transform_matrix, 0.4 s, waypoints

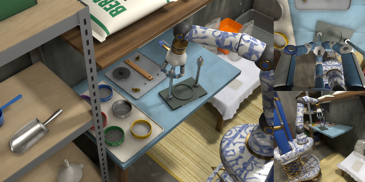R 509 139 947, 13 -1 -99, -54 -84 -6, 20, tips 0 -18 145, 17 8 145, -15 8 144. Base. Camera -151 1088 2091, 45 -50 -74, -74 -67 0
matrix: 0.835 -0.535 0.128 0.509 -0.539 -0.842 -0.008 0.139 0.112 -0.062 -0.992 0.947; gripper: 0.020; thumb: 0.000 -0.018 0.145; index: 0.017 0.008 0.145; middle: -0.015 0.008 0.144
base: 0.000 0.000 0.000

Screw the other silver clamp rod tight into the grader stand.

matrix: 0.635 -0.762 0.131 0.508 -0.768 -0.641 -0.006 0.140 0.089 -0.097 -0.991 0.947; gripper: 0.005; thumb: 0.000 -0.008 0.140; index: 0.000 0.003 0.137; middle: -0.002 0.000 0.137
